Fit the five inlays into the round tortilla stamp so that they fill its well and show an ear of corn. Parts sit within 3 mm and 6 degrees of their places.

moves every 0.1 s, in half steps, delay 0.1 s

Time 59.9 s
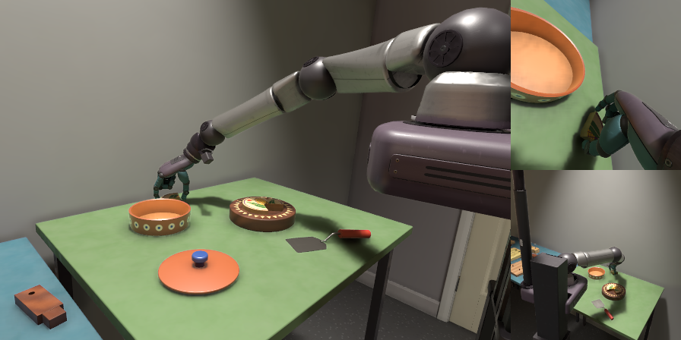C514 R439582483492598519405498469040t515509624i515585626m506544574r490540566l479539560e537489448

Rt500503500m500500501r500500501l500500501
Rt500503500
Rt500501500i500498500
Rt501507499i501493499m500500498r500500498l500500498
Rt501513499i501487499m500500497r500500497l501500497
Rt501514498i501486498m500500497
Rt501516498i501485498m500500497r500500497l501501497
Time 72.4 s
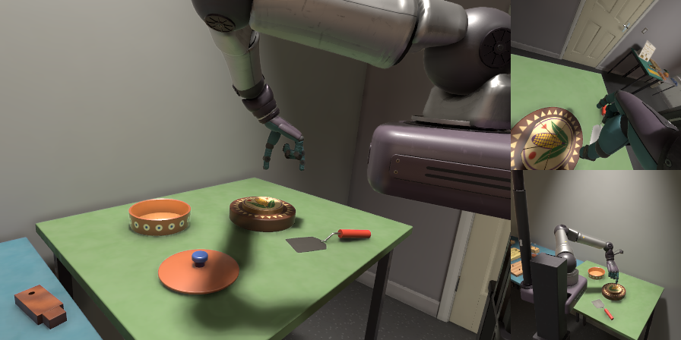C514 R521546458500600500599501516057t515498624i515596625m506544574r490540566l479539559e488467367

done
